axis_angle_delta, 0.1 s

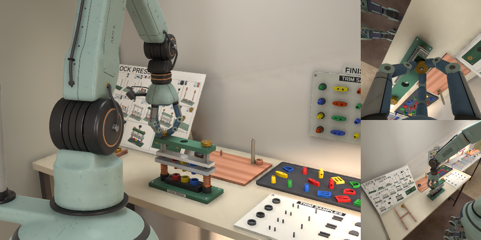R 378 -4 167, -1 1 -100, 98 -21 -1, 21, tips 0 -18 144, 19 7 144, -13 12 143. Base. Camera -826 -505 610, 89 33 -30, 34 -94 -3

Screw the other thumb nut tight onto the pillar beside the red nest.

position: 0.1 0.0 0.0; rotation: -0.03 -0.01 -1.00 9.5; gripper: 0.7; thumb: 0.0 2.4 -1.5; index: -3.8 -1.0 -2.6; middle: 2.6 -2.5 -2.7
